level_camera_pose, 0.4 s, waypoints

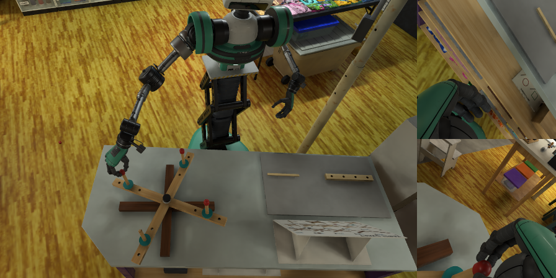R -291 1044 574, 10 99 -5, -76 4 -65, 13, tips 16 32 124, 23 60 125, 6 61 124, -10 43 56, -22 42 51. L 480 1131 1049, -84 41 -36, -54 -70 46, 52, tips 15 -13 124, 21 -80 125, 4 -81 125, -12 -80 121, -27 -83 110. Base. Camera 2077, 6 80 59, 100 -8 0
R427761393510599495424504435013t500500500i500500500m500500500r500500500l500500500 L620783512416541464446430546052t500500500i500500500m500500500r500500500l500500500 B500500500

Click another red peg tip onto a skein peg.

R430757392502600499424501435000t500520493i498490497m500491496 Lt500501500m500499500l500501500
